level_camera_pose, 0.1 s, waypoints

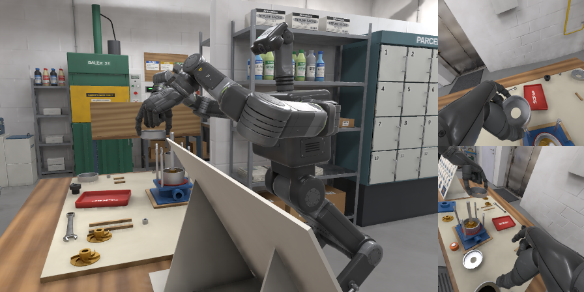R -240 111 1219, 27 94 -22, -63 0 -78, 56, tips 15 -2 125, 14 95 125, 6 43 74, -10 40 66, -22 39 59. L -193 104 904, -20 94 26, 85 3 53, 48, tips 15 -3 125, 15 -87 126, 6 -45 63, -10 -43 56, -22 -42 51. Base. Camera 343, 0 16 99, 100 -1 0
R440528555527594478437500422056t500500500i500500500m500500500r500500500l500500500 L452526476480594526585503553048t500500500i500500500m500500500r500500500l500500500 B500500500

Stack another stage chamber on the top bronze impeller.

R440528555527594478436500423057t500501500i500499500l500499499 L457519486482595527587503549034t501487501i501512500r500501500l501501501
